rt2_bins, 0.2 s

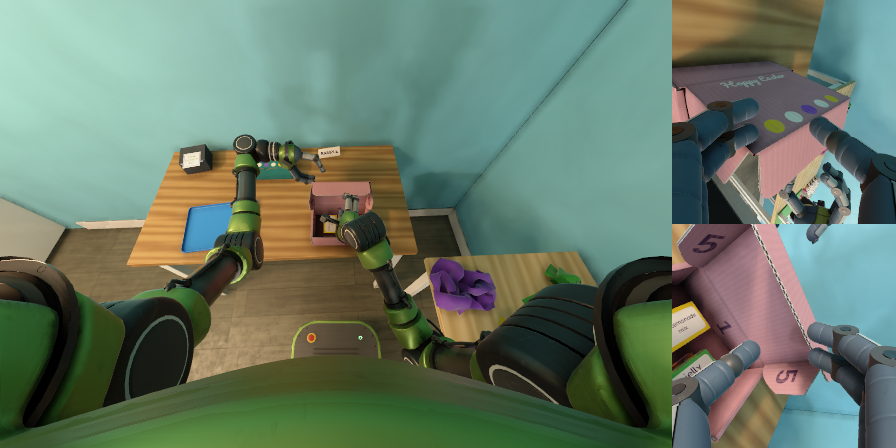R 508 -28 236, 90 6 -42, 42 -35 84, 38, tips 0 -28 145, 12 27 146, -12 27 147. L 646 72 233, -9 -74 -67, 9 -67 73, 41, tips 0 29 145, 12 -28 146, -12 -28 146. Base. Head 0 61. Camera 100 1 848, 49 0 -87, 0 -100 0

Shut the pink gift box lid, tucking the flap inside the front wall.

0 127 119 129 151 145 124 174 128 128 128 128 129 128 128 129 128 127 138 127 150 137 134 156 128 130 128 128 126 128 128 125 128 128 128 128 128 128
